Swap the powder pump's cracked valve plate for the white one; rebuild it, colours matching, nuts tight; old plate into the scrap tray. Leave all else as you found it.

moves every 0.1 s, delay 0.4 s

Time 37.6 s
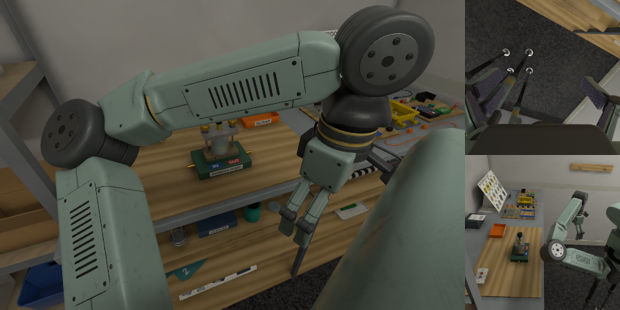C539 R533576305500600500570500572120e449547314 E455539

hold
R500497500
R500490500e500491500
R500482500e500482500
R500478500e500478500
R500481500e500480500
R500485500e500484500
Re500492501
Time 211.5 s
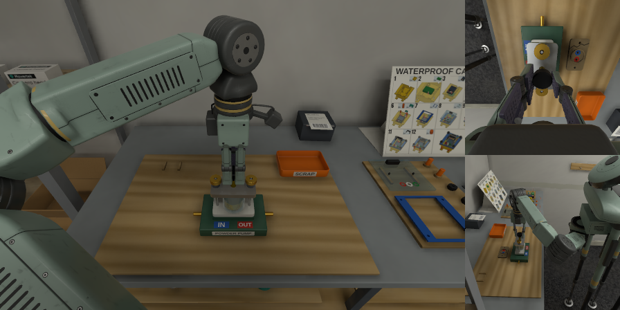C539 R500580335501600500500500600029e428542284 E500539

R500500500
R500504500
R500509500
R500513500
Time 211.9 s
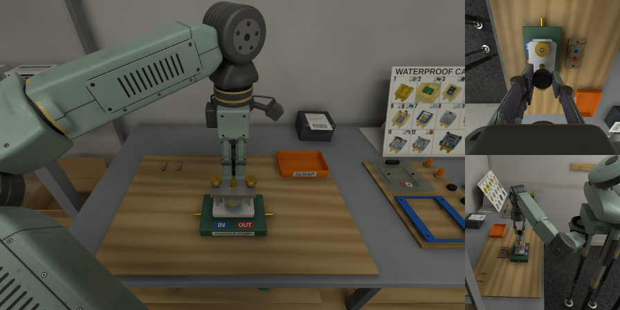C539 R500577335501600500500500600029e429541284 E500539

R500512500500500500516
R500507500
R500503500
hold
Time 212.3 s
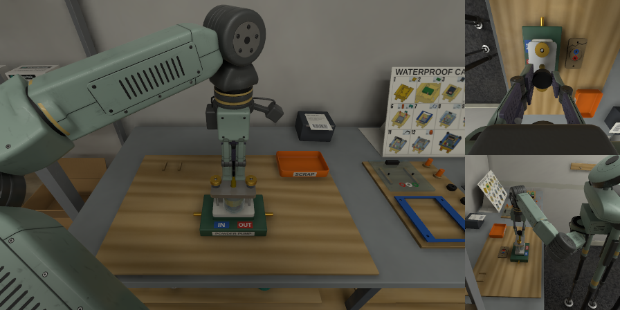C539 R500579335501600501500499600029e429542285 E500539

hold
hold
R500498500
R500491500
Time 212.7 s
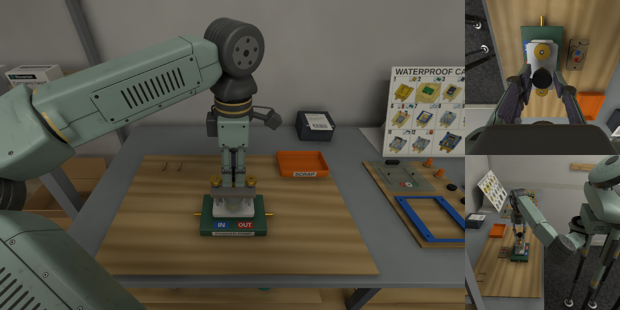C539 R500582335501600501500499600041e428543285 E500539

R501484500500498500488
R505478500500487500500
R509477500499475500500e513480500
R518488500499467500500e513489510
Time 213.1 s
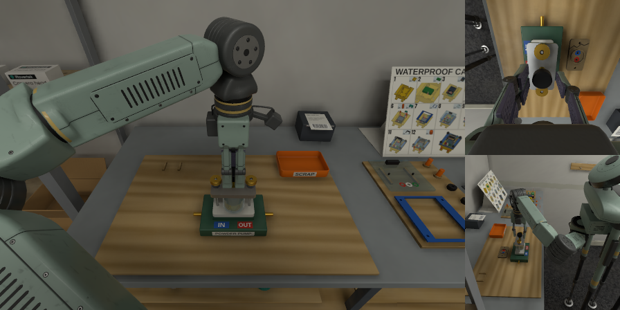C539 R500581335500600501500499600045e428543285 E500539

R524503500500464500500e512499518
R519514500500468500500e506509518
R510517499500474500500e501509510
R503511500500485500500e499505503
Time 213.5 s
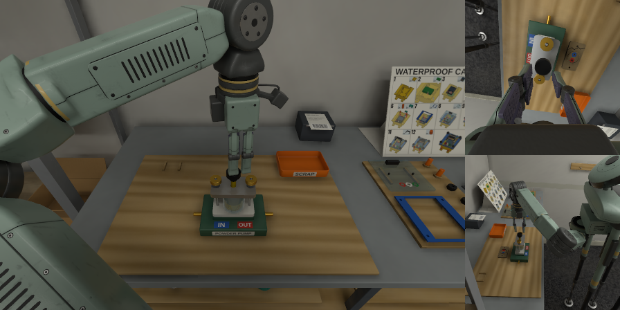C539 R503572335500600500475500597033e431537284 E500539

hold
R500500500
R500500500500500500500
R500502500
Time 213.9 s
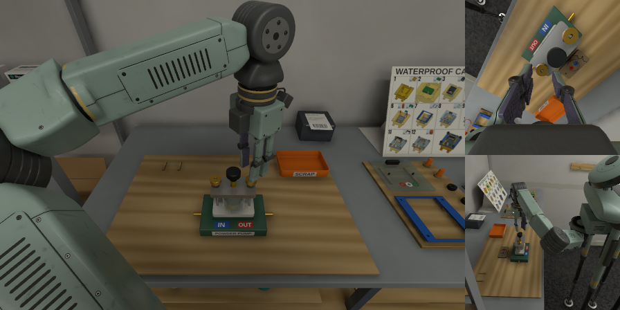C539 R510578335500600500437500578033e434538290 E500539

R500508500
R500516500
R500518500
R500515500500500500481
R500508500
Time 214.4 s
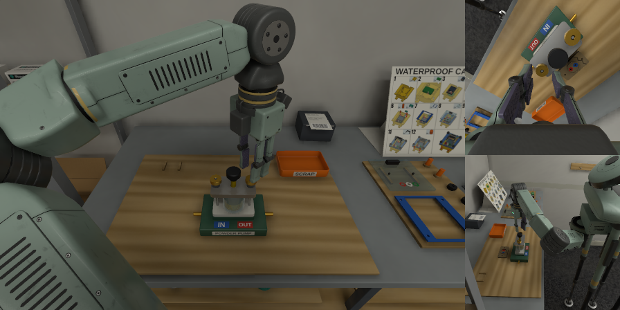C539 R510578335500600500436500577033e434539290 E500539

R500504500
hold
R500501500
hold
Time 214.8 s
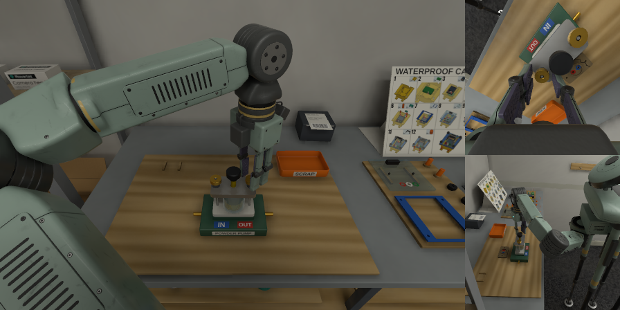C539 R510584335500600500436500577032e433541291 E500539

hold
R500501500500520500500
R500501500500540500500
R501501500500548500500
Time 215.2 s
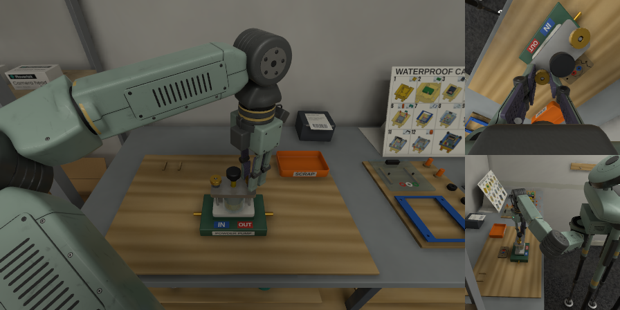C539 R510585335500600500436500577023e433541291 E500539

R501501500500546500500e499519512
R500501500500529500500
R499500500500512500500
hold
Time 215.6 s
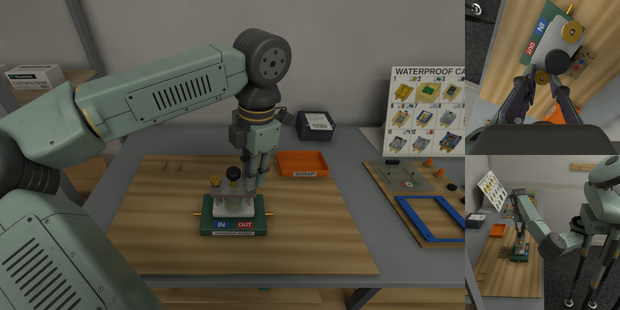C539 R510585335500600500458500591023e432546294 E500539

hold
R499500500500501500511
hold
hold
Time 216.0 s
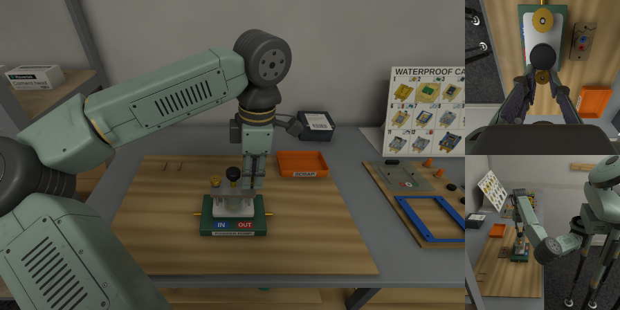C539 R510585335500600501500499600022e432551297 E500539

hold
R500499500500501500535
R500491500
R500480501
